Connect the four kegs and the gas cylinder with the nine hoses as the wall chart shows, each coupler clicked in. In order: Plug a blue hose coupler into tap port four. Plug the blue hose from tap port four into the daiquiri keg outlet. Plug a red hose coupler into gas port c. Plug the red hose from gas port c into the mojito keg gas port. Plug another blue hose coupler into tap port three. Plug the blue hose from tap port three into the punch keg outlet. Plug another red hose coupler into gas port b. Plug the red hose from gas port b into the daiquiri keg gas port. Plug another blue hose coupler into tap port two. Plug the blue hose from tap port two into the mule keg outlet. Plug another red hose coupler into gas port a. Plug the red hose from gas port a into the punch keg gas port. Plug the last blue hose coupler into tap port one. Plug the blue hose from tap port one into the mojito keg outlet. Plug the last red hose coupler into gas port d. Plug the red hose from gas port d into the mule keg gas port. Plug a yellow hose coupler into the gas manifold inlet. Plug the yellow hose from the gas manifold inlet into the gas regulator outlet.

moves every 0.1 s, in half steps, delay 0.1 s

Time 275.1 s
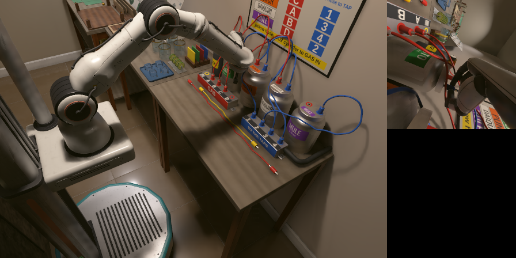C546 R568656545565530570427497569001t524550655i526581657m509564589r486561579l469560572e477576436

R499508496t503517492
R499510496
R501512494
R501514494
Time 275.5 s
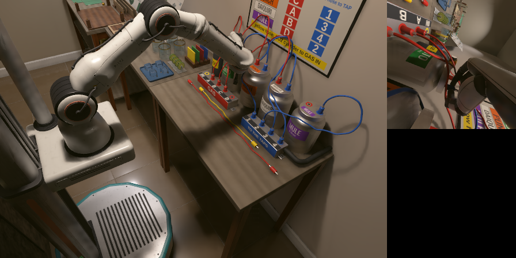C546 R568657544565530570427497569001t524550654i526581657m509564589r486561579l469560572e477576436

R502518496
R502520496
R502524493
R502528493
